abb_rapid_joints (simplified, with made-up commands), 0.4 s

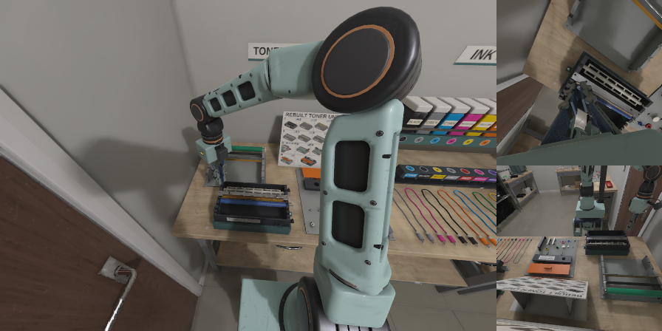R joints 0 28 47 101 -23 62 -172, 409 281 1081, -1 -1 -100, 75 -66 0, 8. Torso joints 423. Base. Camera 1 141 1562, 71 6 -70, 8 -100 0
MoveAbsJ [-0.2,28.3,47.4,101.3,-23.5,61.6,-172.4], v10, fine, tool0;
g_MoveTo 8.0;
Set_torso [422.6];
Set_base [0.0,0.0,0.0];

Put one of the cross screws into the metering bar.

MoveAbsJ [1.7,37.3,53.6,102.7,-34.5,58.6,-167.5], v150, fine, tool0;
g_MoveTo 7.0;
Set_base [-0.1,0.0,0.0];
